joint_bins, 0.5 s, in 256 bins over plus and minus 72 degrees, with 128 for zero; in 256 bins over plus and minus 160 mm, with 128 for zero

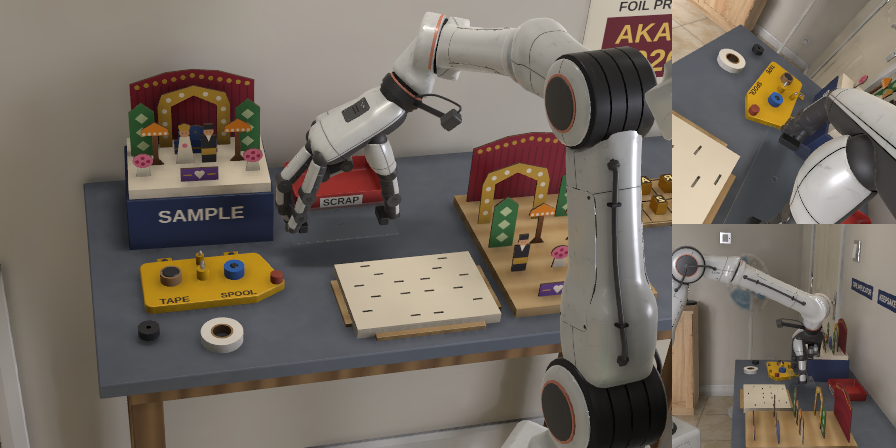R joints 39 14 99 18 80 -123, 544 -215 74, 1 1 -100, 71 70 1, 134, tips 20 -12 176, 33 144 179, 9 143 178, -14 60 80, -31 60 72. Torso joints 337. Camera -136 987 1025, 41 -71 -58, -85 -52 4

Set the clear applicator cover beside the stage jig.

130 136 130 134 120 123 223 128 128 128 128 128 128 128 128 128 128 128 128 128 128 128 128
